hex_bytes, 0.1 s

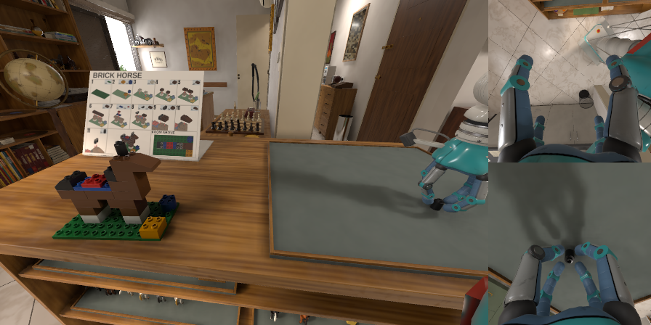R 400 231 282, -1 100 0, 100 1 -1, 27, tips 0 -20 123, 20 0 123, 0 20 123, -20 0 123. L -399 -214 -92, 1 100 0, 82 0 58, 126, tips 0 73 123, 73 0 123, 0 -73 123, -73 0 123. Base. Head -35 28. Camera 1094, 0 46 89, 100 0 0

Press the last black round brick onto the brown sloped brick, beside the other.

7FB805834800800800CA1800800800800800800800800800800800800800800800800800800000800800800800800800800800800800800800800800800800800
